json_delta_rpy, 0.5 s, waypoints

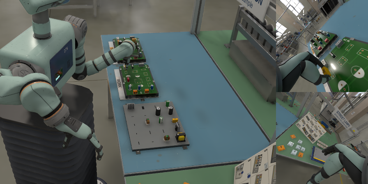R 366 -434 422, 0 0 -100, 100 0 0, 81, tips 13 -10 103, 18 89 104, 3 90 105. L 187 547 63, 0 0 -100, 43 -90 0, 13, tips 12 -21 105, 13 -56 105, 5 -37 56. Base. Camera 635 -942 1040, -19 78 -60, 96 27 4

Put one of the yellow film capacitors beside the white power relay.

{"right": {"position": {"x": -0.7, "y": -0.4, "z": 0.1}}, "left": {"position": {"x": -3.4, "y": 3.2, "z": -11.3}, "rotation": {"roll": 0.3, "pitch": 0.1, "yaw": 0.1}, "grip": 0.00, "thumb": {"thumb_x": 1.1, "thumb_y": -7.6, "thumb_z": -2.0}, "index": {"index_x": 0.9, "index_y": 7.5, "index_z": -1.8}, "middle": {"middle_x": -0.1, "middle_y": 0.0, "middle_z": -0.1}}, "base": {"forward": 0.0, "left": -0.2, "turn_left": 0.0}}
